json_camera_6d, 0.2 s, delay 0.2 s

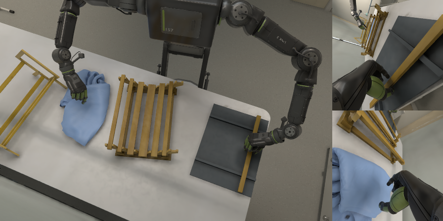R -433 -61 1327, -26 70 66, 78 55 -28, 34, tips 15 13 125, 15 80 125, 6 43 75, -10 40 67, -21 39 60. L 398 188 1269, -17 75 64, 93 33 -14, 15, tips 15 -26 124, 15 -68 126, 7 -43 74, -10 -40 66, -21 -40 59. Base. Camera 2009, -1 -44 -90
{"right": {"position": [-0.433, -0.061, 1.327], "rotation": [0.562, -0.446, 0.696, 0.785, 0.553, -0.279], "gripper": 0.034, "thumb": [0.015, 0.013, 0.125], "index": [0.015, 0.080, 0.125], "middle": [0.006, 0.043, 0.075], "ring": [-0.010, 0.040, 0.067], "little": [-0.021, 0.039, 0.060]}, "left": {"position": [0.398, 0.188, 1.269], "rotation": [0.318, -0.569, 0.758, 0.933, 0.330, -0.143], "gripper": 0.015, "thumb": [0.015, -0.026, 0.124], "index": [0.015, -0.068, 0.126], "middle": [0.007, -0.043, 0.074], "ring": [-0.010, -0.040, 0.066], "little": [-0.021, -0.040, 0.059]}, "base": [0.000, 0.000, 0.000]}

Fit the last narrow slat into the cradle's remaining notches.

{"right": {"position": [-0.433, -0.061, 1.327], "rotation": [0.562, -0.447, 0.696, 0.785, 0.553, -0.280], "gripper": 0.033, "thumb": [0.015, 0.013, 0.125], "index": [0.015, 0.081, 0.125], "middle": [0.006, 0.043, 0.075], "ring": [-0.010, 0.040, 0.066], "little": [-0.021, 0.040, 0.059]}, "left": {"position": [0.398, 0.189, 1.270], "rotation": [0.318, -0.570, 0.758, 0.933, 0.330, -0.143], "gripper": 0.015, "thumb": [0.015, -0.026, 0.125], "index": [0.015, -0.068, 0.126], "middle": [0.007, -0.043, 0.074], "ring": [-0.010, -0.040, 0.066], "little": [-0.021, -0.040, 0.059]}, "base": [0.000, 0.000, 0.000]}
